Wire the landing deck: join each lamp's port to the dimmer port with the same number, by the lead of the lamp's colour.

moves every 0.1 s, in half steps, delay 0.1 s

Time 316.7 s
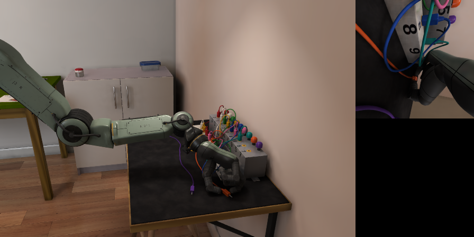C522 R537630421504567426600496502012t522534629i524578630m507552590r486548580e419586449

hold
Rt501502500i500498500
Rt500505500i500495500
hold
Ri500495500
Ri501495500
Ri501495500
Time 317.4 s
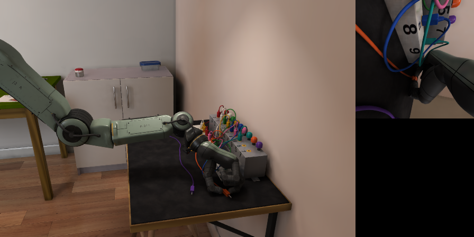C522 R537630421504567426600496502004t522539629i524573631m507552590r486548580e419586449

Rt501502500i501495500
Rt500503500i500495500
Rt500504500i500495500
Rt501504498i501495497m500500499r500500499
Rt502512494i503487493m501500497r500500497
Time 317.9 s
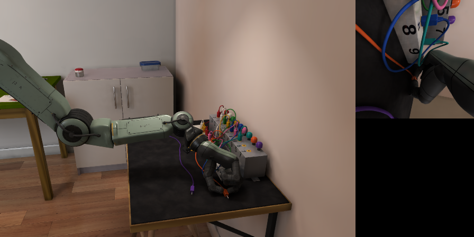C522 R537629422504567426600496502000t522542629i524569632m507552589r486548580e419586449

Rt503520489i504480487m501500496r500500496
Rt503520489i504479487m500500496
Rm500500496r500500497
Ri504479486m500500496r500500497
Rt503521489m500500496r500500497
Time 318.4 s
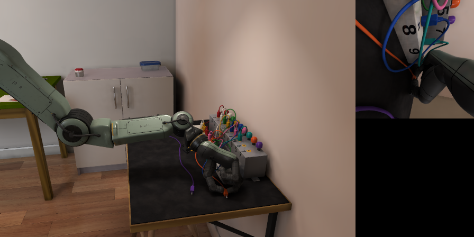C522 R537629422504567426600496502000t522543628i524568631m508552584r486548575e419586449

Ri505478486m500500496r500501497
R500498500m500500496r500501497
R498478499502502499500
R498456501507504496500t503520489i504479486m500501497r500501497
R490444508517508492500t503516492i504483490m500501497r500501497
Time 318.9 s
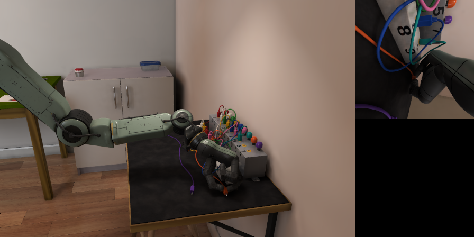C522 R536626422504568427600495501000t522543628i524568632m508552578r486549570e419587449

R482446514524512488500t502512494i503487492m500501497r500501497
R479448517526516486500t502511495m500501498r500501498
R478450519529518485500t502513493i503485491m500501500r500502499
R478452521531516485500t502515492i501483490
R476452520531516485500t502518491i500482489
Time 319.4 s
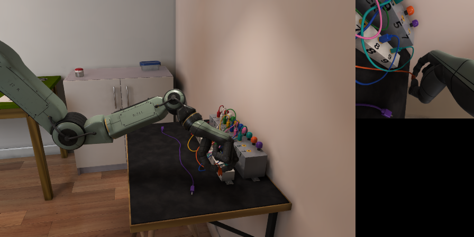C522 R531611427506585448597483484000t523543628i527568632m508554575r486552567e415589448

R476452520529516485500t502520489i501480487
R480454521529516485500t503522487i505478484
R484458523531516485500
R489462524531516485500t503521488i504477484
R495468526531516485500
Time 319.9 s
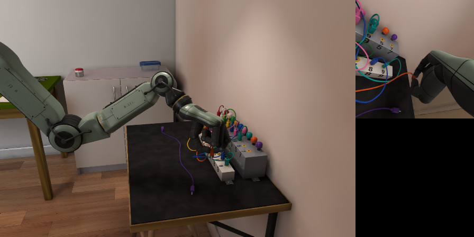C522 R526601434513595470591477466000t522543629i525568632m508554575r486552567e413591447

R499470527531516485500t503520489i504479485
R504474530531516485500t502516492i503482489m500500499
R510478532531516485500t501511494i502486491r500500499
R516484533531516485500t501510495i502488492
R520488534529516485500r500499500
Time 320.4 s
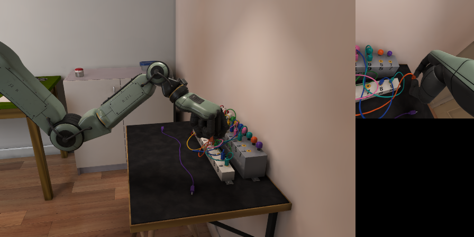C522 R528593443525597496581477445000t521543628i524568632m508554574r486552566e414590448

R526492536529516485500m500500501r500500501
R532496535531514485500t502512494i503486491
R533498538531514484500t502515493i503484490r500500501
R533500538529516483500t502517491i503482488
R535500540529516485500t502519490i503480487
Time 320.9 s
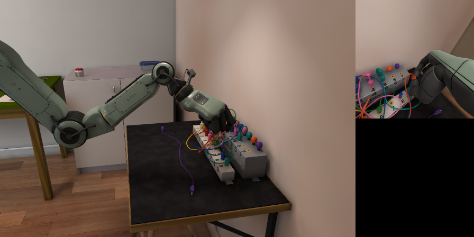C522 R536592455540590519568485428000t522543628i526568632m508554575r486552567e416588450

R537500539529514485500t502520489i503478485
R544502530527514484500t503521488i504478484
R553506520524512488500i504477484
R561512510519508491500
R562518500515508492500
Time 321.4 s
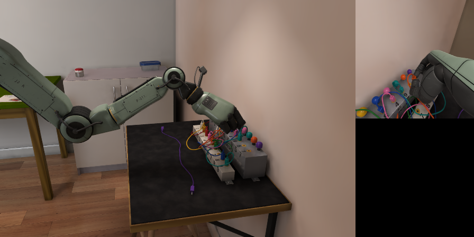C522 R550592464554577534557497418000t521543628i525568632m508554575r486552567e420585452

R544528497508506494500
R523536498503502497500
R507544496
R501544496t504520489i504479486
R501528498t503516492i503482489m500500499r500501499
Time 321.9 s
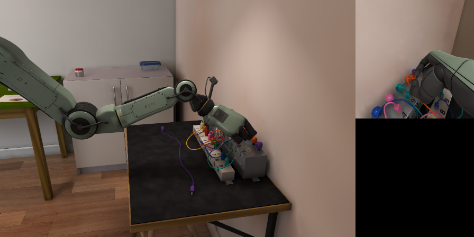C522 R558603463557573537554500416000t521543628i525568632m508554575r486552567e424582452

R500508500t502512494i502486492r500501498
Rt503511495i503488493r500500499
hold
Rm500500501r500500501
hold
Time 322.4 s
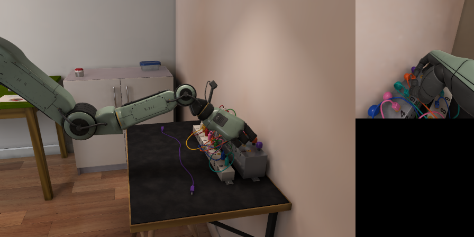C522 R558604463557573537554499416000t522543629i527568632m508554574r486552566e423582452

hold
hold
hold
hold
R498504499
R497506497501500498500
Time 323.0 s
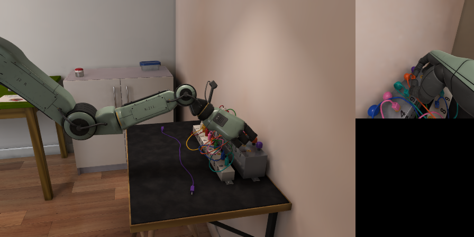C522 R558604463557573537554499416000t522543629i527568632m508554575r486552567e423582452

R499510498
R500512500
R500514500
R500516500t502513494i500486492r500499501
Rt501515493i500484491
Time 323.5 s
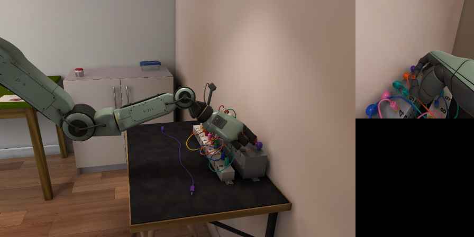C522 R558606463558572537554499416000t522543628i528568632m508554575r486552567e422583451

Rt502517491i500482489
R501514502t502519490i500481488
Rt503521488i502479486
Rt504522488i503478485
hold
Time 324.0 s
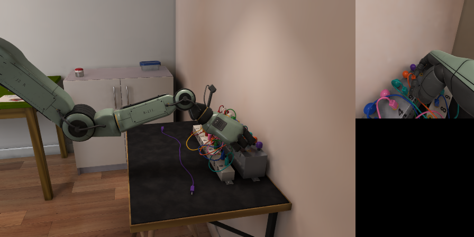C522 R558607463558573537554499416000t521543629i526568632m508554575r486552568e422583452

R500508500
R500514500
R500520500
R500526500
R500530500
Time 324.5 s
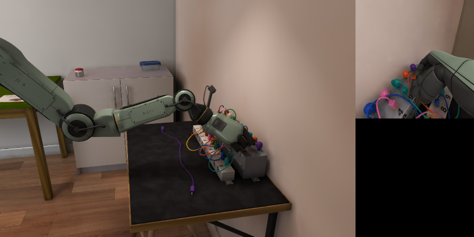C522 R558608463559572537554499416000t521543629i525568632m508554575r486552568e422584452

R500532500
R500534500
R500536500
R500536500
hold
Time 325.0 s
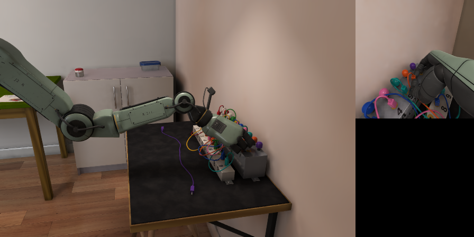C522 R558609463559572537555498416000t522543628i525568632m508554575r486552568e422584451

R500536500
hold
R500532500
R500518500t502516492i502484490m500499503r500499502
R500502500t501503498i500498496m500498509r500499506
R502498501t500494501i498507499m500501509r500497511
Rt500493501i497510499m500500510r500497508
Rt500492501i498509500r500499506
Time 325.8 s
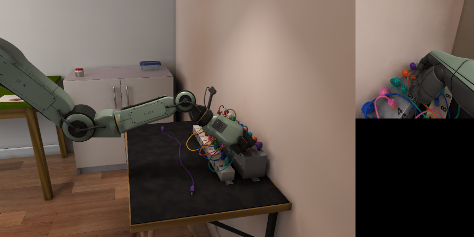C522 R558609463558573537554499416000t522542628i525570630m508553583r486550574e422584452

R496496499t500496500i499504500
R488492493t500499500i499500500
R479486486
R472470482t500501500
R467454483
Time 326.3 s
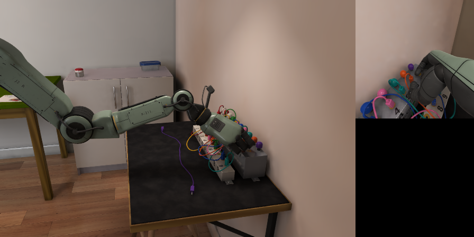C522 R556607461558573537554499416010t522535629i523577630m508553589r486549580e420585451

R463448490498498499500
R456456501498492501500
R439474525497484503500
R425494546495478505500
R418506559495472505500
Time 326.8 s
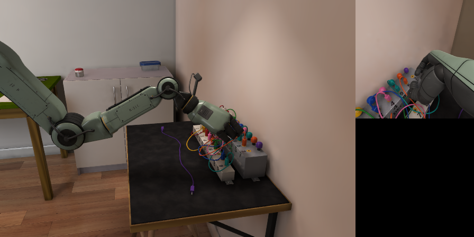C522 R543596461555574539559498419010t523536629i523577630m508553589r486549580e413591449

R417510563495470503500
R416512565495470505500
R416512565495470505500
R422514566495470505500
R426518569495472505500
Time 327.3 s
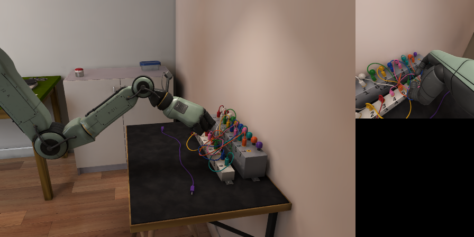C522 R520598478542578547578496438010t523536629i523577630m508553589r486549580e397599450

R431522571495472505500
R436526570497472505500
R442528571497472505500
R445530572495472505500
R451534574495472505500
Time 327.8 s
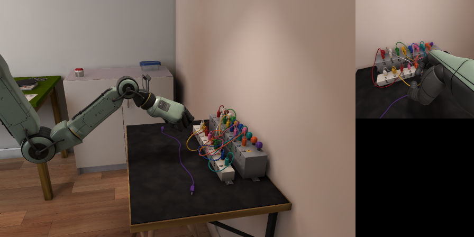C522 R500605497526582552592497460010t523536629i523577630m508553589r486549580e386603451

R455538575497474505500
R459540576495474505500
R459540576495474503500
R459538576497474503500
R462538571497476503500
